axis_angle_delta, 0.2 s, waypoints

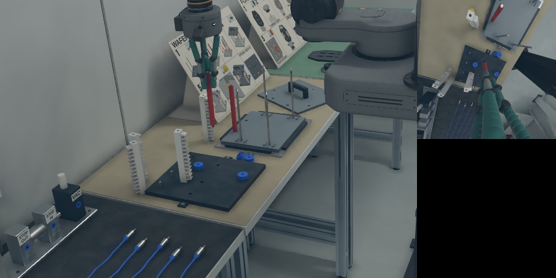R 514 39 238, 0 0 -100, -43 -90 0, 12. Base. Camera -254 1369 841, 46 -77 -45, -88 -46 -10

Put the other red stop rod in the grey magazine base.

position: 0.5 -4.9 2.6; rotation: -0.11 0.22 0.97 0.7; gripper: 0.0
base: 0.0 0.1 0.0
